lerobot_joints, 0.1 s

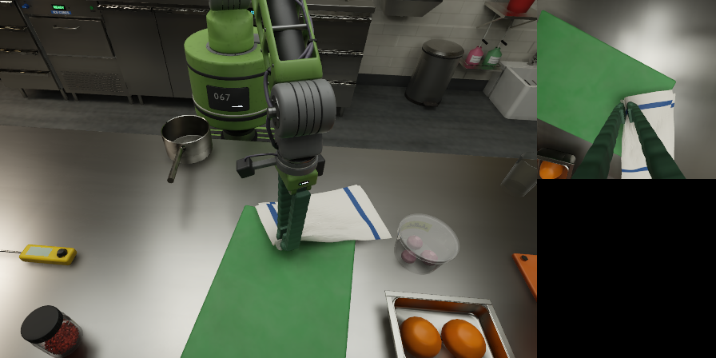R joints -18 57 66 0 57 -96, 745 226 58, -1 0 -100, -91 -41 1, 2. Torso joints 98. Camera 1120 204 611, -70 -4 -71, -8 100 2
{"j1.pos": -18.4, "j2.pos": 57.2, "j3.pos": 66.1, "j4.pos": 0.4, "j5.pos": 57.0, "j6.pos": -96.3, "grip.pos": 2, "t1.pos": 97.9}

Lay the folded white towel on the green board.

{"j1.pos": -16.4, "j2.pos": 60.6, "j3.pos": 59.4, "j4.pos": 0.0, "j5.pos": 59.8, "j6.pos": -99.0, "grip.pos": 4, "t1.pos": 97.9}
